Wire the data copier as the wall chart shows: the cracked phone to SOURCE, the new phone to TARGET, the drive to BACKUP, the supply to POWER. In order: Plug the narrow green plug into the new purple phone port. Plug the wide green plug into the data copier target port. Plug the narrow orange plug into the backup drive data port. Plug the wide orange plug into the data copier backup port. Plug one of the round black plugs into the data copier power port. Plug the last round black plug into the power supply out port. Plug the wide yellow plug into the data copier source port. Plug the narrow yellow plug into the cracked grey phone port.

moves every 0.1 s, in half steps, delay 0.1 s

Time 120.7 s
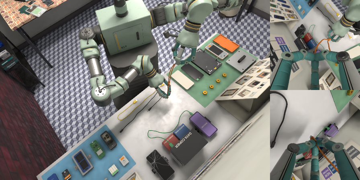C560 R519739372549574454558433454003t500493647i510506647m491505647e438691352 L531666372472587459448522582000t500507633i507496633m493496634e593643442

Rt500506499i495497499m506496499
Ri494496499m507496499
Ri492495498m508495498
hold
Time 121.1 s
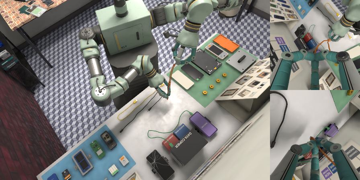C560 R519739372549574454558433454000t500496648i509505648m493504649e438691352 L531666372472587459448522582000t500507633i507496633m493496634e593643442

Ri494497497m507496496
Rt500512494i485491491m516490490
Rt500519489i477487483m525486482
Rt500523486i472484478m529483477
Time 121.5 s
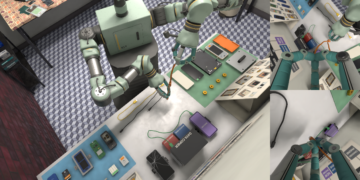C560 R519739372549574454558433454000t500496648i508504649m493504650e438691352 L531666372472587459448522582000t500507633i507496633m493496634e593643442

hold
hold
hold
hold
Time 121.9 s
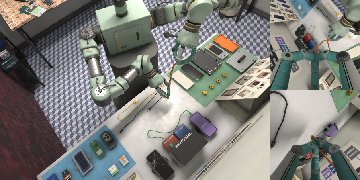C560 R519739372549574454558433454000t500497648i506505649m494505649e438691352 L531666372472587459448522582000t500507633i507496633m493496634e593643442

R496498502491490506500 L497500501t500488491i484510486m516509486
R496498502481478512500 L497502501t500487490m516509485
R494496501473470516500 L498504499
R496496500473468516500 L500506500
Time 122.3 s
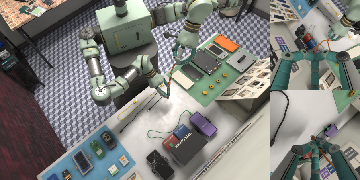C560 R519739372549574453562433460000t500497648i506505649m494505649e439690352 L531666372472587459448522582000t500507633i507496633m493496634e593643441

R494496498472470518500 L501510498
R492494497472470518500 L501514498
R492494497471470520500 L499518497
R491494499473472521500 L499520497
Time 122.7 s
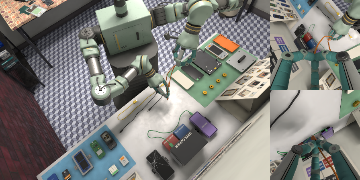C560 R518739371551571451575436485000t500497648i506505649m494505649e439688352 L531668371472587459448522582000t500507633i507496633m493496634e594645441

R490494496473472521500 L500524496
R490494496473472521500 L503526495
R489494495473472521500 L503526495
R489494495472474522500 L503526495
